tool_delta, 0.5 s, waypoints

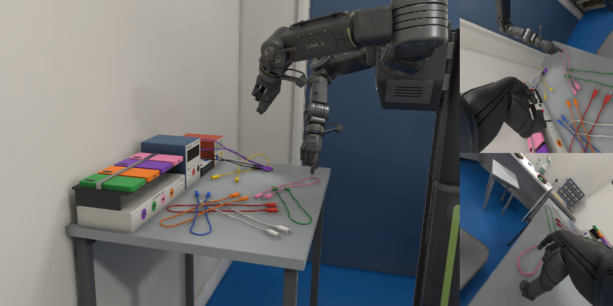R 282 399 1408, -1 100 -3, -32 -4 -95, 45, tips 13 0 101, 12 78 102, 6 37 62, -8 33 55, -18 32 50. L 79 169 1113, -40 91 12, -28 0 -96, 6, tips 15 -26 91, 15 -52 92, 5 -37 62, -8 -34 55, -18 -33 50. Base. Camera 1255, 0 24 97, 100 -1 0

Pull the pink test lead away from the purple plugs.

R482525432501500511501t500500500i500501500m500500500r500500500l501500500 L500500500500500500499t499499500i500499500m500500500r500500501l500500500 B500500500
